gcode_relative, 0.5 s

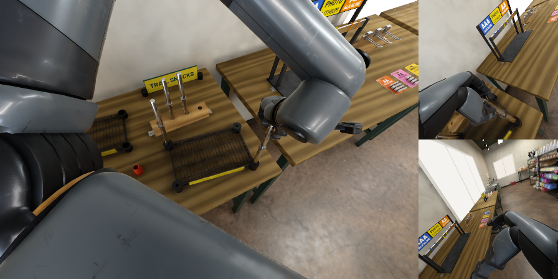R 465 -344 411, 59 61 -53, 72 -70 0, 96, tips 17 -13 122, 29 106 123, 6 107 125, -18 107 121. L 437 21 240, 3 -1 -100, -88 -47 -2, 20, tips 17 -29 123, 25 -64 124, 6 -67 124, -13 -40 65. Base. Camera 110 34 643, 47 25 -85, 47 -88 0

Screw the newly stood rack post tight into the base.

T2 G91 G1 X0.6 Y1.7 Z-0.6 A-0.7 B0.8 C36.4 S10.2
T2 M100 (thumb) 0.0 -4.1 0.0
T2 M100 (index) 0.2 4.4 0.0
T2 M100 (middle) 0.0 6.0 0.0
